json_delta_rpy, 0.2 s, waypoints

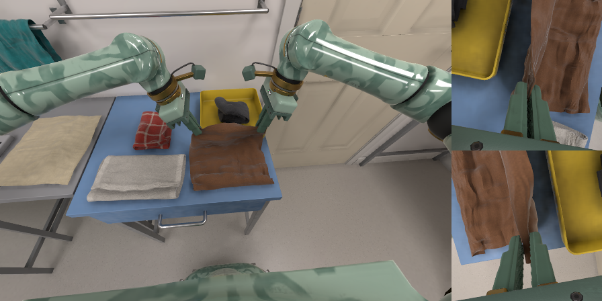R 496 -135 923, -5 25 -97, 100 0 -5, 9. L 500 46 922, -4 -38 -92, -100 0 5, 3. Base. Head -5 55. Camera 172 -6 1282, 57 -5 -82, -9 -100 0

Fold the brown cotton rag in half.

{"right": {"position": {"x": -13.2, "y": -2.6, "z": -26.8}, "rotation": {"roll": 0.3, "pitch": -5.9, "yaw": 0.0}, "grip": 0.05}, "left": {"position": {"x": -13.2, "y": -2.6, "z": -26.6}, "rotation": {"roll": -0.1, "pitch": -5.9, "yaw": 0.0}, "grip": 0.04}, "base": {"forward": -0.2, "left": -0.3, "turn_left": 0.0}}
